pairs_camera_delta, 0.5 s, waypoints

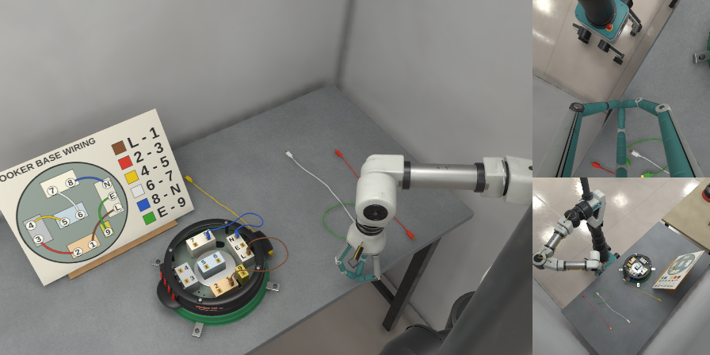R 218 235 1201, 1 67 75, -53 -63 57, 3, tips 0 -8 200, 6 4 199, -6 4 199. Base. Camera 1127, 1 -64 -77

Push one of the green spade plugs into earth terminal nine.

position x=+12 y=+54 z=+27 rotation rx=+3.7 ry=-2.1 rz=+1.9 grip=+1 thumb thumb_x=+0 thumb_y=+0 thumb_z=+0 index index_x=+0 index_y=+0 index_z=+0 middle middle_x=+0 middle_y=+0 middle_z=+0 | base forward=+0 left=+0 turn_left=+0.0
